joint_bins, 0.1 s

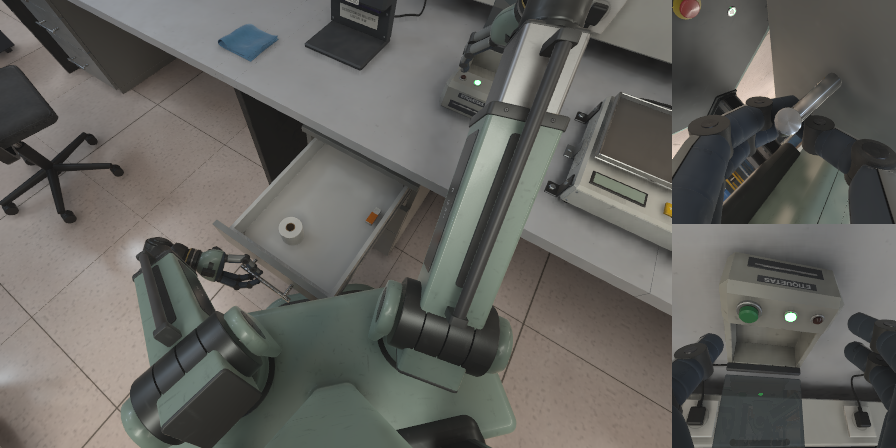R joints 30 126 74 0 -99 -90, 493 -423 417, 39 -23 -89, 50 87 0, 90, tips 0 -54 146, 12 53 147, -12 53 147. L joints 34 59 7 38 -114 74, 284 164 24, -28 -87 -41, 50 -50 71, 0, tips 0 11 145, 12 3 142, -12 -10 147. Torso joints 325. Camera 21 -12 786, 44 -8 -89, -18 -98 0

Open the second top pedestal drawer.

128 128 128 128 128 128 183 128 128 128 128 128 128 128 128 128 128 128 127 128 128 128 0 128 128 128 128 128 128 128 128 128 128
